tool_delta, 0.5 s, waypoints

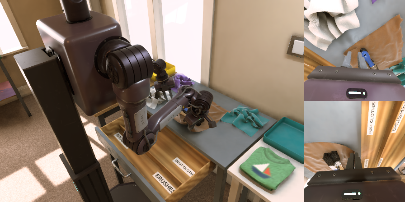R 115 750 780, -20 94 26, -79 0 -61, 2. L 27 754 1031, 22 97 -13, 97 -22 0, 20. Base. Camera 1613, -6 59 80, 100 10 0

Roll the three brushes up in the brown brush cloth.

R500500500500500500502 L506490509489491539500 B500500500
